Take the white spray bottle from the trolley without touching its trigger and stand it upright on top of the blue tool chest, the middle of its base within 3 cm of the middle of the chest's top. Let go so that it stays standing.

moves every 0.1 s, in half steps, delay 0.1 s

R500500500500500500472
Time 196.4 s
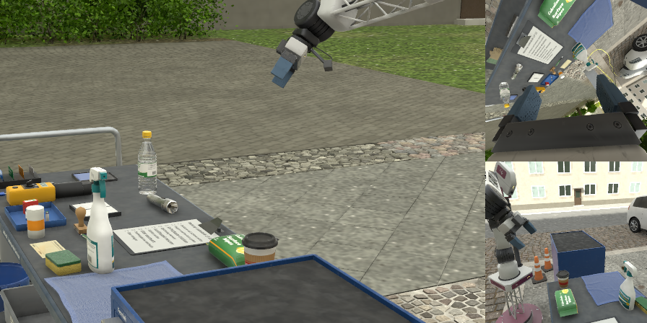C514 R526578807447580473494465407094e652504704

R491504495503498499500
R477508488508492502500
R456516477515484501500
R438522468521478502500
R422528459529472501500
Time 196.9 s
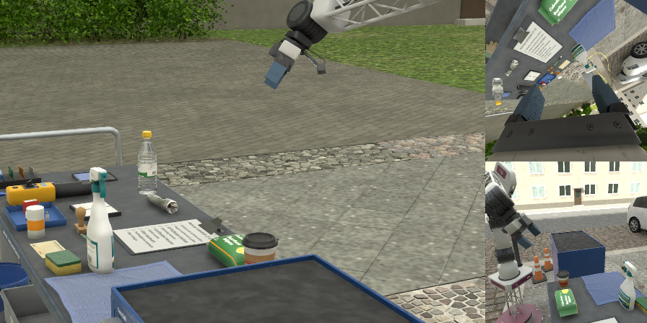C514 R519581803449582475501472404074e650505704

R416528454535466502500
R412528452538460502500
R411526451538458500500
R411528451539456498500
R411528451540454496500
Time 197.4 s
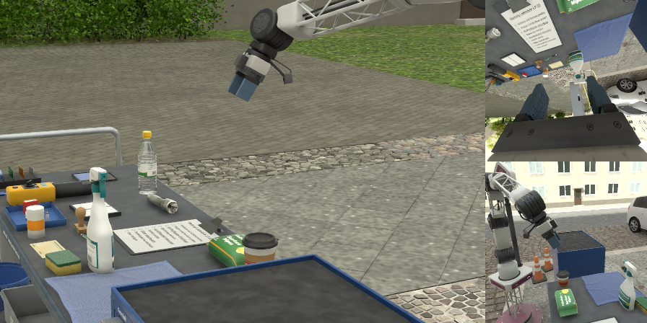C514 R497588791455588486535503406066e641507704

R411528451539452495500
R411528449538450493500
R413526450539448491500
R412526452537448490500
R411528451536448487500
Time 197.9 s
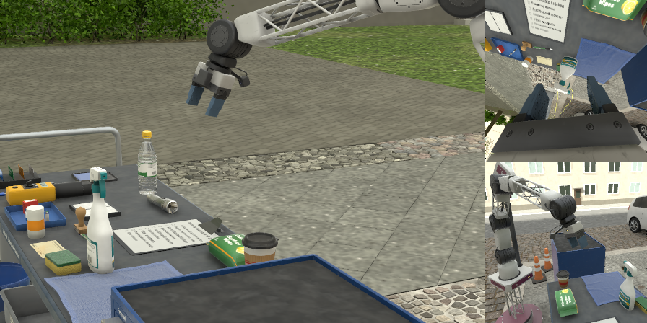C514 R473595778464593501573528438066e626511704

R411528451534448486500
R412526452532448485500
R411530454532448483500
R411532454530450482500
R411532454528452481500
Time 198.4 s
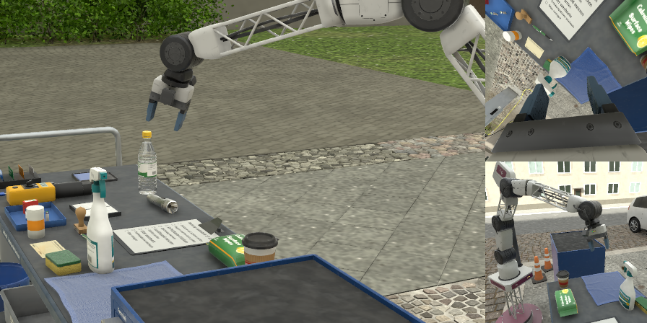C514 R450603765474596515595527489066e607518703

R411532454525452482500
R410534455524454481500
R413538459519460481500
R415540460517462480500
R424540469515472485500
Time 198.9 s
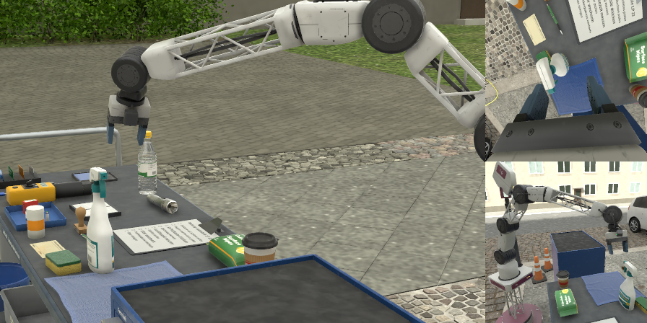C514 R427612754483595526594508532066e585530701

R434538475508484493500
R451534486504494497500
R467528490
R481516497
hold
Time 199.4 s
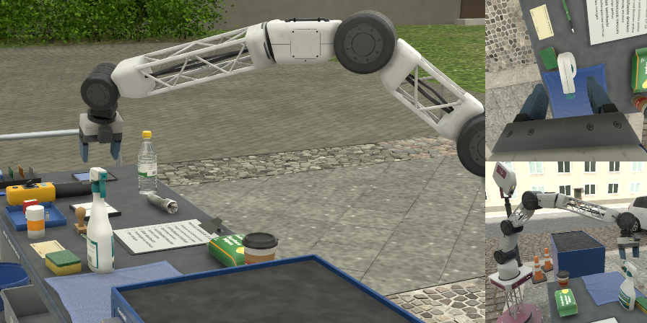C514 R413620749486594530590500543066e570541699

hold
R500498500
hold
R500504500
R500516504
R499530511500498500500
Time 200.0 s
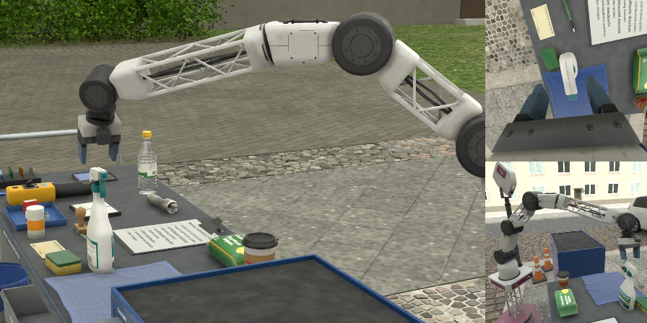C514 R412621749486594530591500542066e569542700

R497544514
R496550516
R494548515
R494540512
R495532509
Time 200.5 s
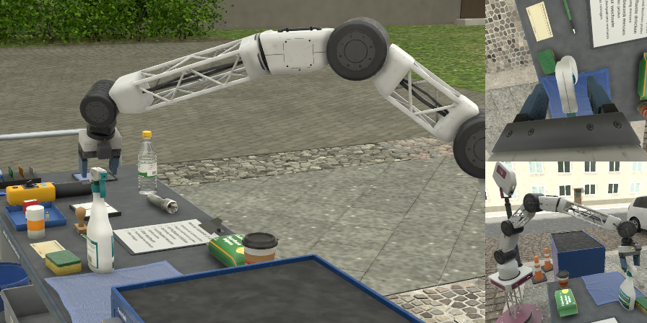C514 R411632752486594530590500543066e566545702

R496524507
hold
R500504500
hold
hold
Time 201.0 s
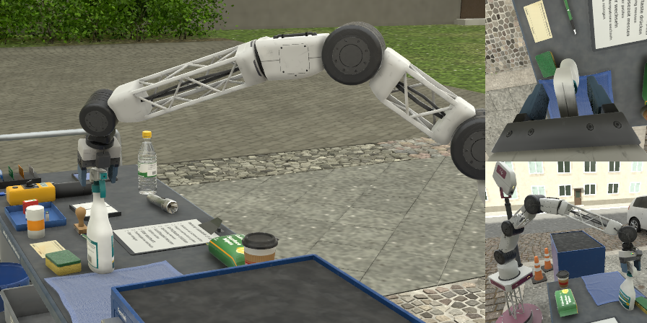C514 R411637754486594530590500543066e564547703

R500500500500500500460
R500500500500500500460
R500500500500500500460
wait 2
R500500500500500500460
R500500500500500500460
hold
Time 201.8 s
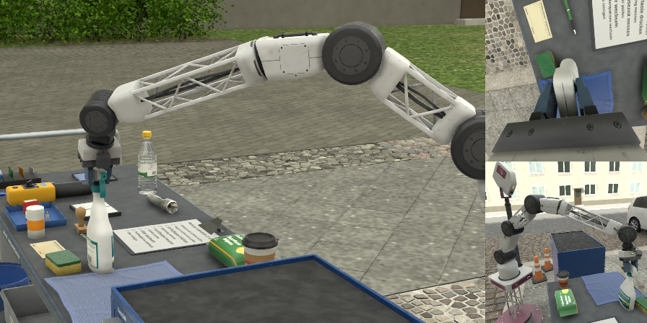C514 R411637754486594530590500543027e564547703

hold
hold
hold
hold
hold
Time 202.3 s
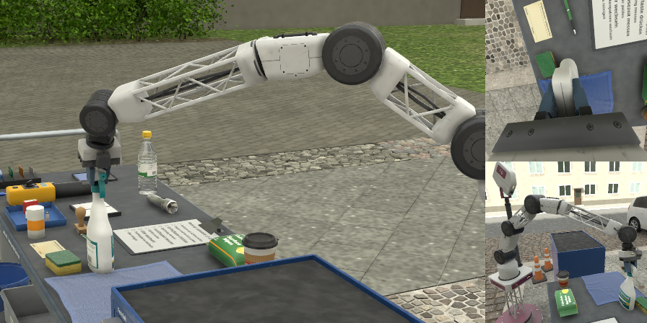C514 R411637754486594530590500543024e564547703

hold
hold
R500492500
R500480500
R500460500
R500442500
